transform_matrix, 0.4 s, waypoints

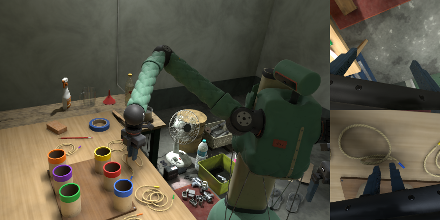R 353 -762 71, 0 0 -100, 65 76 0, 20. L 707 -120 259, 0 0 -100, 0 100 0, 110. Camera 1351 -636 833, -89 0 -46, -5 99 9
right matrix: -0.764 0.645 0.001 0.353 0.645 0.764 -0.002 -0.762 -0.002 -0.001 -1.000 0.071; gripper: 0.020
left matrix: -1.000 0.000 -0.001 0.707 0.000 1.000 -0.001 -0.120 0.001 -0.001 -1.000 0.259; gripper: 0.110

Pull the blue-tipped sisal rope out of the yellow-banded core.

right matrix: -0.764 0.645 0.000 0.336 0.645 0.764 0.000 -0.738 0.000 0.000 -1.000 0.142
left matrix: -1.000 0.000 0.000 0.706 0.000 1.000 -0.001 -0.119 0.000 -0.001 -1.000 0.259
